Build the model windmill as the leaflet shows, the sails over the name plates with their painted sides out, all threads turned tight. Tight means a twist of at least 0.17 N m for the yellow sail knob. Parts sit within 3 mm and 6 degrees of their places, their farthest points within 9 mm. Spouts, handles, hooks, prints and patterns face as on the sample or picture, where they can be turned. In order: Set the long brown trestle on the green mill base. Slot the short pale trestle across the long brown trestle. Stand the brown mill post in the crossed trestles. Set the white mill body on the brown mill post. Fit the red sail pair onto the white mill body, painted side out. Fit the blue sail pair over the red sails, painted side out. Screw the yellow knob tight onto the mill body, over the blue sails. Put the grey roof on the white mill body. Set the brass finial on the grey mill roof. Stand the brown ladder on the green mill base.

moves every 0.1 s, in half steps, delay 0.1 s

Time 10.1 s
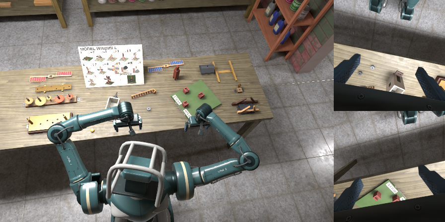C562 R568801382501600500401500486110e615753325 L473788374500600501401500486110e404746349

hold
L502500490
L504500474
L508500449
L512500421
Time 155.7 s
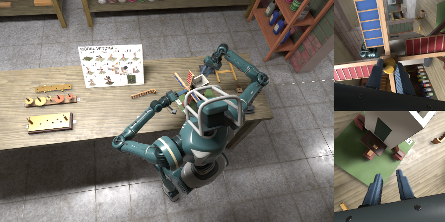C562 R591818491464590475407465510028e669787460 L555806451583498556469582548024e462828366

L500500500591498565500
L500500502591498565500e500502500
L500500500591498563500
L500500500593500563500
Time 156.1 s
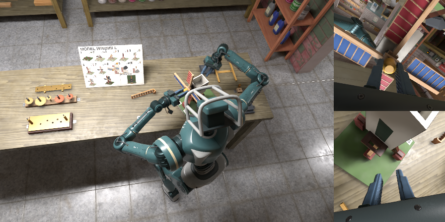C562 R591818491464590475407465510028e669788460 L555806451582499557444515581024e463830366

L500500500591500563500
L500500500591498563500e500502500
L500500500591498563500
L498500500591498563500
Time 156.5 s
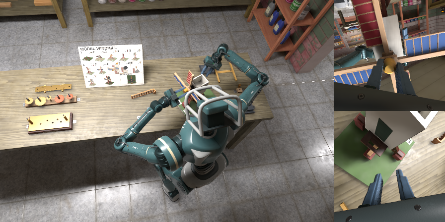C562 R591818491464590475407465510028e669788460 L555806450582498557454438564024e463831366

L498500500591500563500
L500500500591500563500e500500500
L500500500591498565500
L498500500579498555500
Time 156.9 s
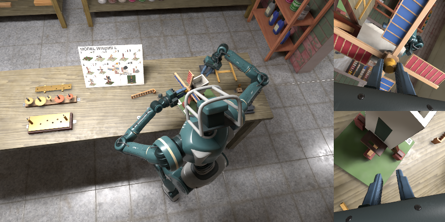C562 R591818491464590475407465510028e669788460 L555806451582498557487402515024e464832366

L498500500544500531500
hold
hold
L500500500500500502522
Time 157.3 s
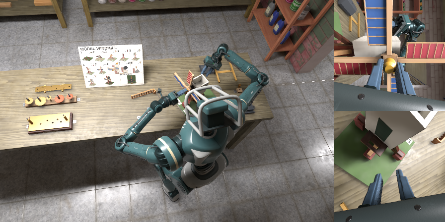C562 R591818491464590475407465510028e669788460 L555806451582498557512403478024e464832365

hold
hold
hold
hold
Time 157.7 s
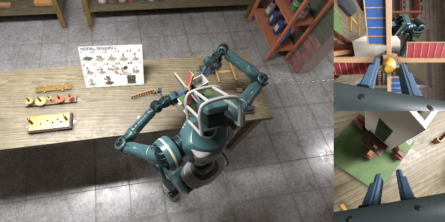C562 R591818491464590475407465510028e669788460 L554806451582498557513403478046e464832366

hold
L500500500498500498500
L500500500471500479500
L500500500436500456500
L500500500416500442500
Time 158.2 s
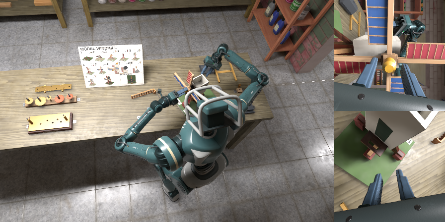C562 R591818491464590475407465510028e669788460 L555806451582498557503400493046e464832366

L500502500410500439500e496494499
L500500500410502439500
L500500500411502437500
L500500500411500437500
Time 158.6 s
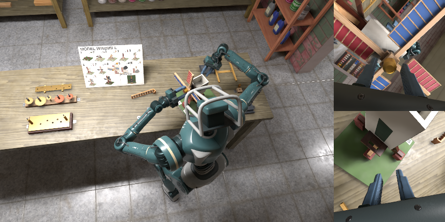C562 R591818491464590475407465510028e669788460 L554806451582499557462424553046e464832366

L500500500410500439500
L500500498410502439500e494492501
L500500500411502437500
L500500500410500439500
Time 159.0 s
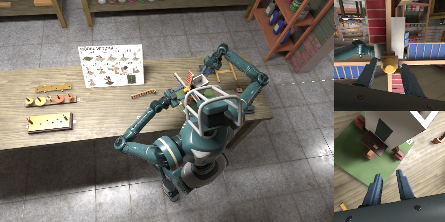C562 R591818491464590475407465510028e669788460 L555806450582499557443483581046e463831366

L502500500410500439500
L500498498412500440500
L500500500411502437500e496494499
L500500500411502437500
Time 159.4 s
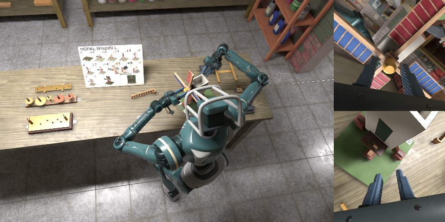C562 R591818491464590475407465510028e669788460 L555806450582499557458566562046e462829366

L500500500412500440500
L500498500412500440500
L500498500411502437500
L500500500411502437500
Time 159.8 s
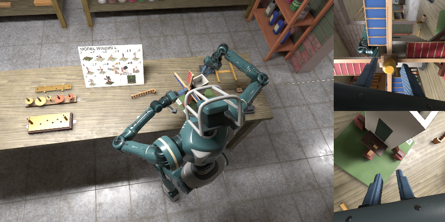C562 R591818491464590475407465510028e669787460 L555806450582499557492599514046e461828366

L500500500410502439500
L500500500410500439500e485474504
L500500500410500439500
L500498500411500437500
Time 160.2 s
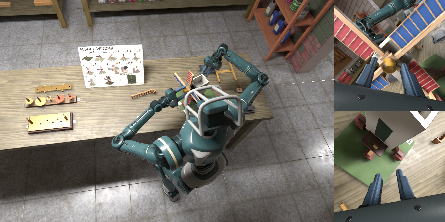C562 R591818491464590475407465510028e669787460 L555806450582498557535580452046e460825367

L500500500414502440500e487470506
L500500500441502461500
L500500502474500484500
hold
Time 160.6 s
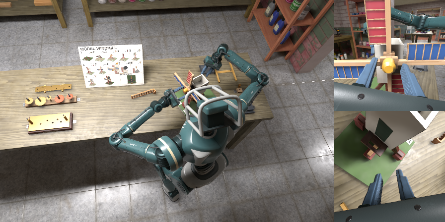C562 R591818491464590475407465510028e669788460 L555805451582498557556521420046e457818368

hold
hold
L500500500504502503495
hold
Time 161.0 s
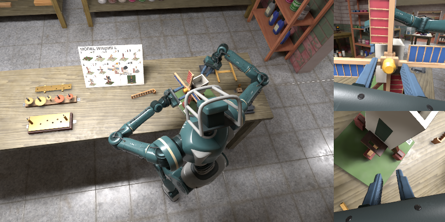C562 R591818491464590475407465510028e669788460 L555805451582498557556521420046e457819368

hold
L500500500500500500495
hold
L498500500500500500495
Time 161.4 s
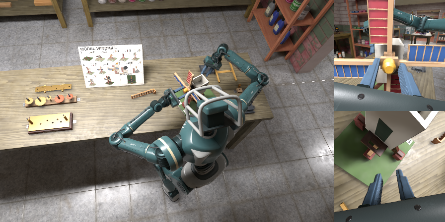C562 R591818491464590475407465510028e669788460 L555805451583498556555523420036e457819368

hold
L500500500500500500495
hold
L500500500500500500495
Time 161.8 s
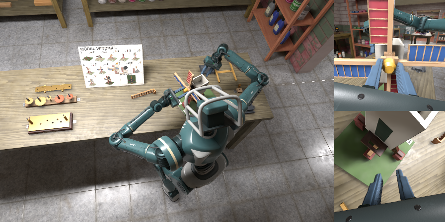C562 R591818491464590475407465510028e669788460 L554805451583498556555523420026e457819368

hold
hold
L500500500506500503500
L500500500535500524495
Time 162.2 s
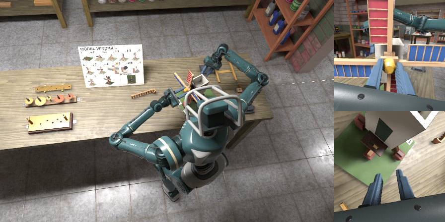C562 R591818491464590475407465510028e669788460 L554805451583498556555524420025e457820368

L500500500568498545500
L500500500584498556500
L500500500586500558500
L500500500584500558500
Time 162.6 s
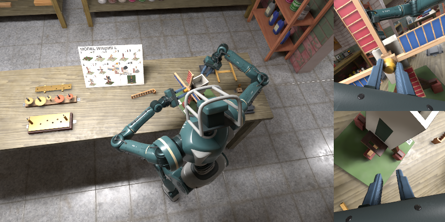C562 R591818491464590475407465510028e669788460 L555806451583498556536579450024e460826367

L500502500586498558500
L500502500586498558500e507512497
L500500500584500558500
L500500500584500558500
